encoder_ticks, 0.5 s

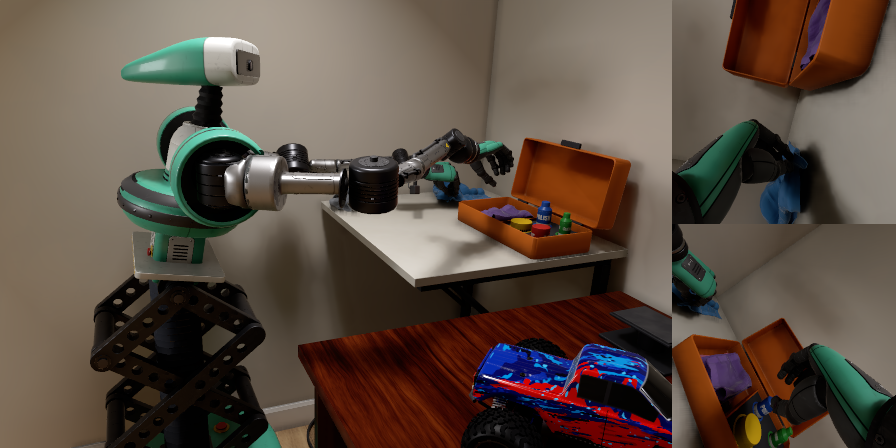R joints 101 32 -84 71 47 -32 24, 787 -105 173, 62 -1 -79, 68 50 53, 26, tips 15 26 124, 21 67 125, 4 67 126, -12 68 121, -28 69 109. L joints 81 11 -46 34 18 -30 -8, 857 210 44, 55 38 -74, -80 49 -35, 0, tips 15 -43 125, 22 -58 127, 4 -48 126, -13 -47 121, -28 -49 109. Torso joints 189. Base. Camera -102 -1298 498, 33 89 -31, 94 -35 1
3195,2412,1096,2858,2580,1689,2317,26,15,26,124,21,67,125,4,67,126,-12,68,121,-28,69,109,2969,2175,1521,2440,2253,1710,1961,0,15,-43,125,22,-58,127,4,-48,126,-13,-47,121,-28,-49,109,189,0,0,2048

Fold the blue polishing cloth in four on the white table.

3171,2411,1135,2861,2570,1675,2296,26,15,26,124,21,67,125,4,67,126,-12,68,122,-28,69,109,2971,2174,1522,2441,2253,1708,1960,0,15,-50,123,21,-51,124,4,-45,125,-13,-47,121,-28,-50,109,189,0,0,2048
